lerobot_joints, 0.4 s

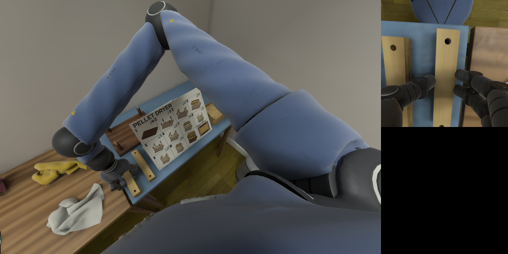R joints 99 -9 -110 122 -67 -4 107, 393 208 823, 0 0 -100, -37 93 0, 30, tips 0 -26 176, 15 26 178, -15 26 178. Torso joints 673. Base. Camera 127 -25 1480, 57 -20 -80, -33 -94 0
{"j1.pos": 99.0, "j2.pos": -9.0, "j3.pos": -110.3, "j4.pos": 121.7, "j5.pos": -66.9, "j6.pos": -3.6, "j7.pos": 106.9, "grip.pos": 20, "thumb_x.pos": 0.0, "thumb_y.pos": -26.2, "thumb_z.pos": 175.9, "index_x.pos": 15.2, "index_y.pos": 26.4, "index_z.pos": 177.7, "middle_x.pos": -15.2, "middle_y.pos": 26.2, "middle_z.pos": 178.2, "t1.pos": 673.0, "forward.pos": 0.0, "left.pos": 0.0, "turn_left.pos": 0.0}

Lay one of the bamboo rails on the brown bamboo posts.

{"j1.pos": 103.6, "j2.pos": -6.8, "j3.pos": -105.4, "j4.pos": 123.2, "j5.pos": -68.6, "j6.pos": 2.3, "j7.pos": 107.1, "grip.pos": 10, "thumb_x.pos": 0.0, "thumb_y.pos": -5.3, "thumb_z.pos": 167.8, "index_x.pos": 15.2, "index_y.pos": 10.5, "index_z.pos": 172.8, "middle_x.pos": -15.2, "middle_y.pos": 8.8, "middle_z.pos": 172.5, "t1.pos": 674.6, "forward.pos": -0.1, "left.pos": 0.1, "turn_left.pos": 0.0}
